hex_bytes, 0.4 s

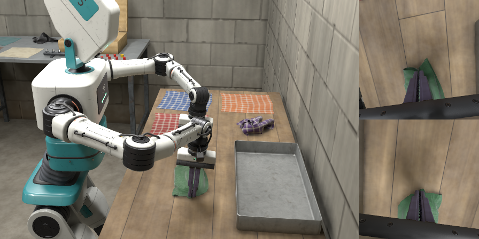R 45 858 1281, -8 100 1, -99 -8 10, 3. L 48 828 1496, -10 99 1, 99 10 -10, 4. Base. Camera 876, 0 41 91, 100 0 0

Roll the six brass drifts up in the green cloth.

7E5803788800800800F3C8007FC7F57F2800800F3C800800800
